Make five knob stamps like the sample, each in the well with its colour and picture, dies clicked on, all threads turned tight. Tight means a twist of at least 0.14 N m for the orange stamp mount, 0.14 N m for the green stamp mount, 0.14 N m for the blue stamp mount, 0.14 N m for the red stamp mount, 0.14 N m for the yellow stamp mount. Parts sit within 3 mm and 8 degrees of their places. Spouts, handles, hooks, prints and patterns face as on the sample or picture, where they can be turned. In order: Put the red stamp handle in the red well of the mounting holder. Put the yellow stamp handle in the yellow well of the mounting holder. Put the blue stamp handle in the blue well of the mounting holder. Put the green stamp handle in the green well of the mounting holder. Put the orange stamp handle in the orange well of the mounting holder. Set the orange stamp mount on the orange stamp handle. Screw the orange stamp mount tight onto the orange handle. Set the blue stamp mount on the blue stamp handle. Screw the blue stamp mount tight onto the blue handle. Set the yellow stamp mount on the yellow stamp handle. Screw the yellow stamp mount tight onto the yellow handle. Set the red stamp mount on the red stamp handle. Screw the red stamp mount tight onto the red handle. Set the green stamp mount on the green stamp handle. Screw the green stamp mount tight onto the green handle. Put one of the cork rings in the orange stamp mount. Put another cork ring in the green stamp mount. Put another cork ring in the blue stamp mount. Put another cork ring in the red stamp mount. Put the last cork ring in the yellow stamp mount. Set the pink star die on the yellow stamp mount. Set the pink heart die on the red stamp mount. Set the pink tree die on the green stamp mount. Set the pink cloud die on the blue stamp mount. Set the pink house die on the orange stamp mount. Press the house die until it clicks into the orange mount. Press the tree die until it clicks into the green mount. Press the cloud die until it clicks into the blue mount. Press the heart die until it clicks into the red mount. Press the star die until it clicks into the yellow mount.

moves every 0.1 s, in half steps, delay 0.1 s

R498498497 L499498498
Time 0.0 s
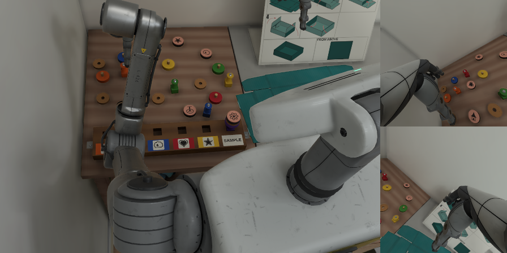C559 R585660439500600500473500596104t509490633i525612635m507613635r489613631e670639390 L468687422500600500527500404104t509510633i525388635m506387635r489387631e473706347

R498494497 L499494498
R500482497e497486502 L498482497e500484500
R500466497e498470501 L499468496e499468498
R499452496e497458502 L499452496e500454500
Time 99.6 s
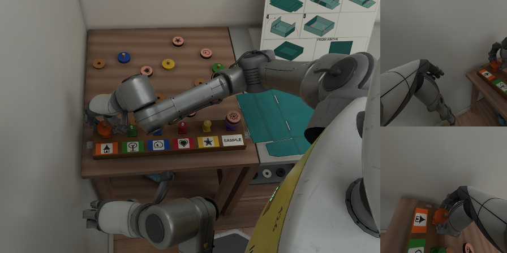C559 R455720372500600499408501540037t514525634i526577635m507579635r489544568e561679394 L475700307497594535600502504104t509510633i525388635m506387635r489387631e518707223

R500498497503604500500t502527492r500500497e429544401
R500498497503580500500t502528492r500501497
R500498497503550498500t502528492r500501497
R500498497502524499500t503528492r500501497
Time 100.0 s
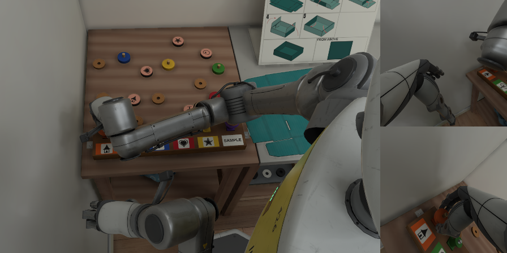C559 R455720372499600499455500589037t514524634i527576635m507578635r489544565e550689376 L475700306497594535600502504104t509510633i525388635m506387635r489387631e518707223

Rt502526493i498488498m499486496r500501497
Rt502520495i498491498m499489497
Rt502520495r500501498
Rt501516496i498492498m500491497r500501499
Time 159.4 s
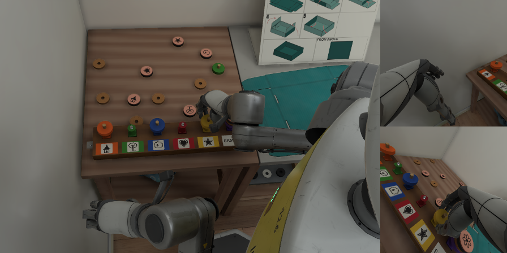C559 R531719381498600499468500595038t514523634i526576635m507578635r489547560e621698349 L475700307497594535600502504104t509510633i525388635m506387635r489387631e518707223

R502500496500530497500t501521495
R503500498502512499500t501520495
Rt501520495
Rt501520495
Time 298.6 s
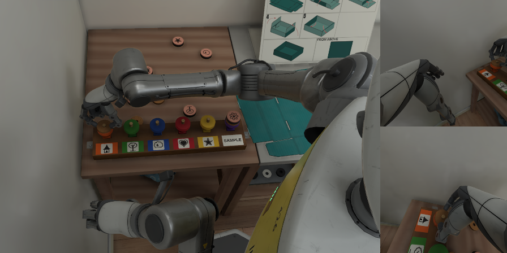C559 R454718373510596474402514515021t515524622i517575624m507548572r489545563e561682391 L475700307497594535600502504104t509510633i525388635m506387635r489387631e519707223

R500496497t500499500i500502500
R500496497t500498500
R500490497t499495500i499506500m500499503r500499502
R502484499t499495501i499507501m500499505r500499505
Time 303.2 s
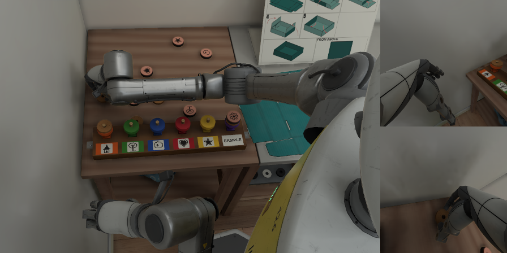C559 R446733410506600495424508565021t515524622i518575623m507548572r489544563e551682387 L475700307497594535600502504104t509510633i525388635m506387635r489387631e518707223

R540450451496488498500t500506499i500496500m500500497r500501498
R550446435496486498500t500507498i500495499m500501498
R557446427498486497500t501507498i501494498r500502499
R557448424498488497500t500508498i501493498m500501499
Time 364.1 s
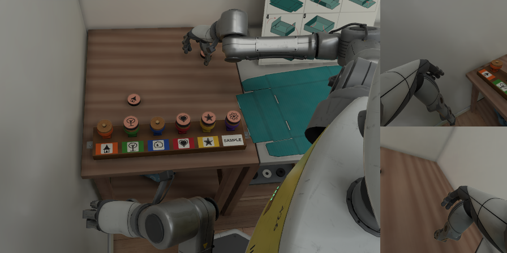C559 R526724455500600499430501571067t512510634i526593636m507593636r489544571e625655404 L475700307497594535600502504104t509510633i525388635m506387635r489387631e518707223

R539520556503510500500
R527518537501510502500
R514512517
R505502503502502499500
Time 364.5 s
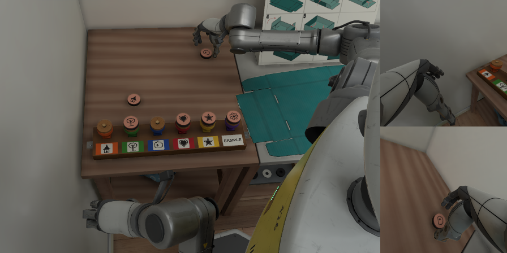C559 R534729465499600500434500575067t512510634i526593636m507593636r489544571e625656404 L475700307497594535600502504104t509510633i525388635m506387635r489387631e518707223

hold
hold
hold
hold
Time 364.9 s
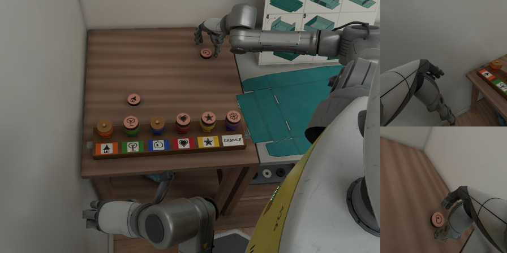C559 R534729466500600500435500576067t512510634i526593636m507593636r489544571e625656404 L475700307497594535600502504104t509510633i525388635m506387635r489387631e518707223

hold
R500496497
hold
R500496497
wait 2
R502512499501500502500t500502500i500498500m500497500
R502526499t501505500i500494500m500493500
R500532497501500502500t501508500i500491500m500490500
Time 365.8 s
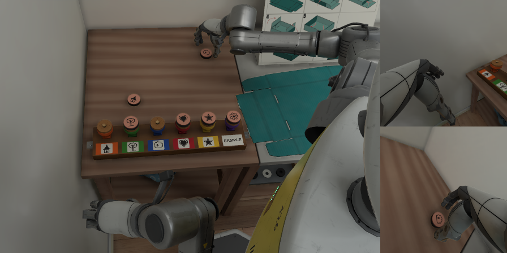C559 R534730466500600500435500576065t512510634i526592636m507591636r489544571e625657403 L475700307497594535600502504104t509510633i525388635m506387635r489387631e518707223

R500524497t502510500i500489500m500489500
R500514497t502510500i500489500m500489500
Rt502510500i500494500m500494500
Ri500495500m500496500
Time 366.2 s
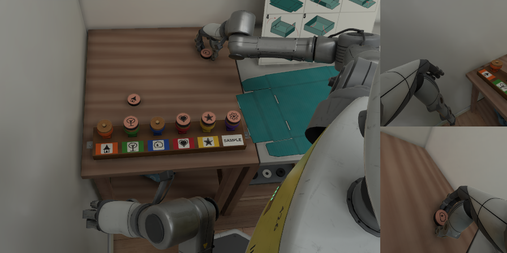C559 R534735466499600501435499576043t513518635i526578636m507578636r489544571e623660402 L475699307497594535600502504104t509510633i525388635m506387635r489387631e518707223

R500500500t500504499i500497499m500497499
R500490500t500507498i499494499m500494498r500500497
R499478496t501512497i499493498m500492497
R491468476501496502500t501512498i499494499r500500497
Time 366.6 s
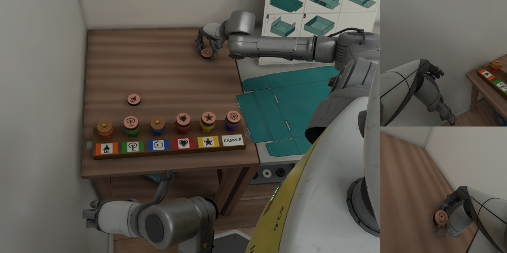C559 R534733466499600501435499576037t514522634i525574635m507575635r489544569e624659402 L475700307497594535600502504104t509510633i525388635m506387635r489387631e518707223

R483462452501490502500t501513498i500494499m500493498r500500497
R471462428500486500500t501513498r500500497e512484503
R461464411500486500500t501513498r500500497e507490502
R455468401499486498500t501513498r500501497e500504497
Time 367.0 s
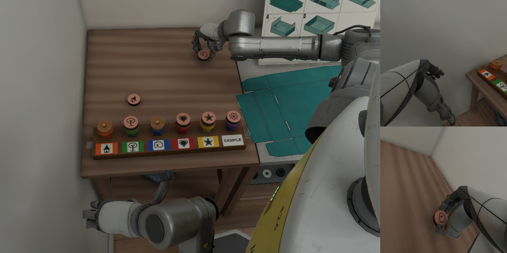C559 R529727455499600501430498571036t514522634i526574635m507574635r489544566e626657402 L475700307497594535600502504104t509510633i525388635m506387635r489387631e518707223

R455470398499486498500t501513498r500501497e496510495
R455470398500486500500t501513498r500501497e492512496
R456470399498486501500t501513498r500501497
R456470399497486500500t501513498
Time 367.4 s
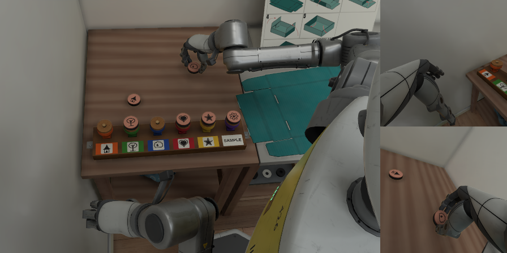C559 R520721435499600502423498564036t514522634i526574635m507574635r489545562e626659401 L475700307497594535600502504104t509510633i525388635m506387635r489387631e518707223

R456470399497486500500t501513498r500501499
R456472399499486498500t501513498
R456470399500486500500t501513498
R456470399500488500500t501513498
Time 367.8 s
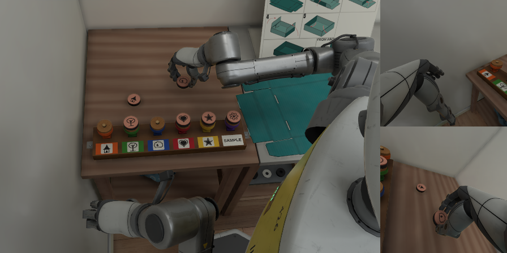C559 R510715415500600501417499556036t514522634i526574635m507574635r489546561e621663401 L475700307497594535600502504104t509510633i525388635m506387635r489387631e518707223

R456470399497486500500t501513498
R456470399497486500500t501513498
R456472399500486500500t501513498
R458476405500486500500t501513498e433530496
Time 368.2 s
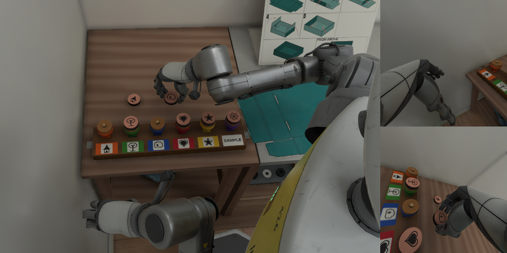C559 R501709394499600501412499548036t514522634i526574635m507574635r489546561e611671400 L475700307497594535600502504104t509510633i525388635m506387635r489387631e518707223

R463480415499486498500t501513498
R471490434499486498500t501513498
R480498452498488501500t501513498
R490502475498492501500t501513498
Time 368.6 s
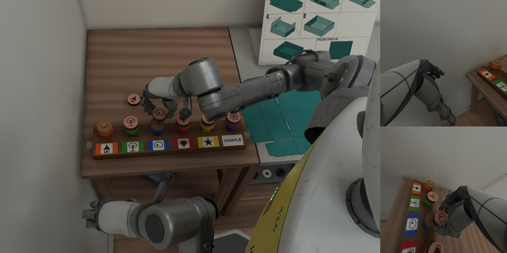C559 R494707378500600501408500539036t514522634i526574635m507574635r489546561e599676398 L475700307497594535600502504104t509510633i525388635m506387635r489387631e518707223

Rt501513498
Rt501513497
R502498499t501513497
Rt501513498
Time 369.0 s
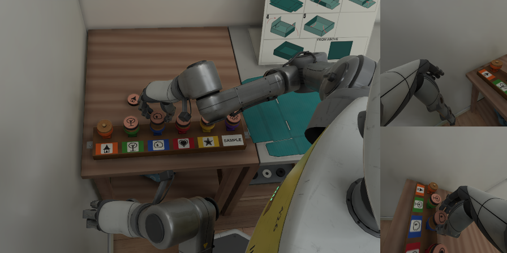C559 R493707377500600500407500537036t514522634i526574635m507574635r489546561e597677398 L475700307497594535600502504104t509510633i525388635m506387635r489387631e518707223

Rt501513498
R502504499497500500500t501513498
R500514503494498499500t501513498
R500520503493496501500t501513498
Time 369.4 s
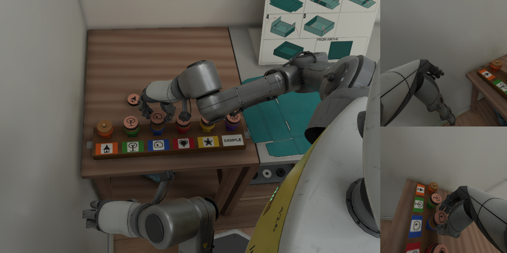C559 R493708377500600499407500537036t514522634i526574635m507574635r489546561e597677398 L475700307497594535600502504104t509510633i525388635m506387635r489387631e518707223

R500520500t501513498
R502518499t501513498
R500516497t501513498
R500512497t501513498
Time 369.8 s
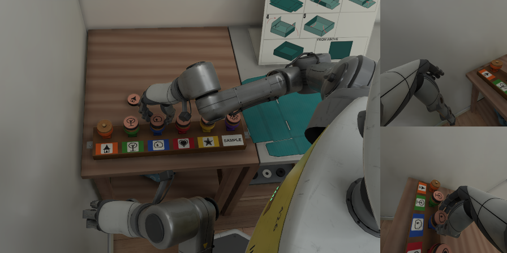C559 R493712377500600496406501535036t514522634i526574635m507574635r489546561e600678397 L475700307497594535600502504104t509510633i525388635m506387635r489387631e518707223

Rt501513498
Rt501513498
Rt501513497
Rt501513497m499494499
Rt500507499i499497499m500497499
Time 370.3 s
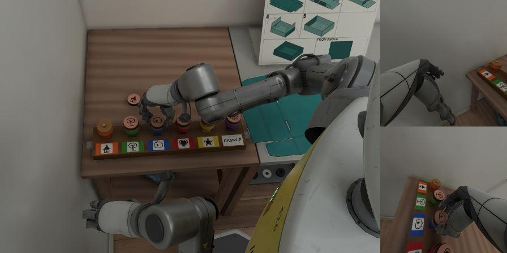C559 R493713377500600496406501535036t514522634i526574635m507574635r489546561e600678396 L475700307497594535600502504104t509510633i525388635m506387635r489387631e518707223

Rt500500501i500499500m500499500
R500498497t500499500i500501500m500500499
Rm500501500
Rt500500499i500501500m500501500
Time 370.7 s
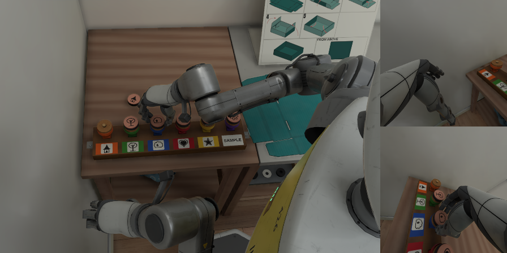C559 R493713377500600496406501535039t513520635i526575635m507575635r489546561e600678396 L475700307497594535600502504104t509510633i525388635m506387635r489387631e518707223

Rt500499500i500501500m500502500
Rt499495500i500505500m500506500
Rt499493500i500510500m500509500r500498505
Rt499492500i500512500m500511500r500497507
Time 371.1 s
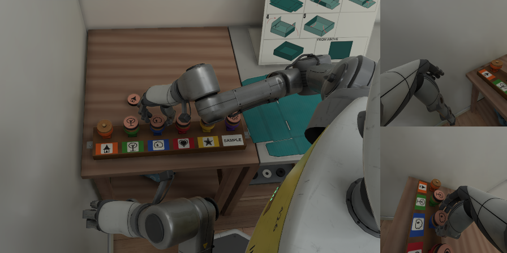C559 R493713377500600496406501535043t513519634i526577635m507578635r489546561e600678396 L475700307497594535600502504104t509510633i525388635m506387635r489387631e518707223

Rt499492500i499512500m500511500r500498507
Rt499495500r500499505
Rt500498500r500500504
Ri500501500
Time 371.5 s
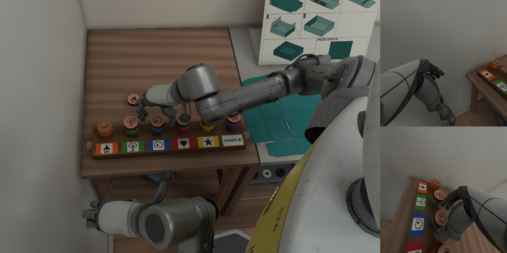C559 R493713377500600496406501535067t512509634i525592635m507592635r489543569e600678396 L475700307497594535600502504104t509510633i525388635m506387635r489387631e518707223

hold
hold
R502496499
hold
R500496497
